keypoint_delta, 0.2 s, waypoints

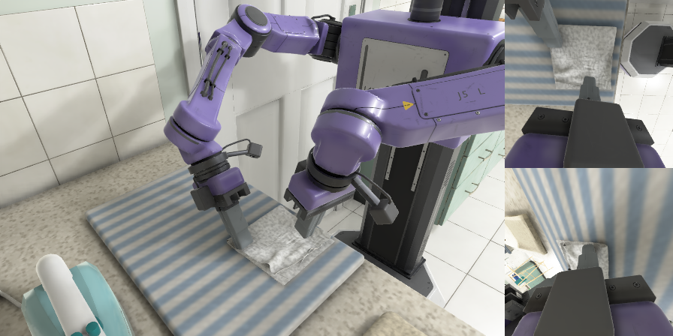R -30 422 417, 37 84 -41, -57 55 62, 0. L 74 385 406, -18 96 20, 83 4 56, 0. Camera 459, -2 55 84, 100 3 0

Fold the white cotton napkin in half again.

R499504499504499500499503506 L467509447486482543483482547
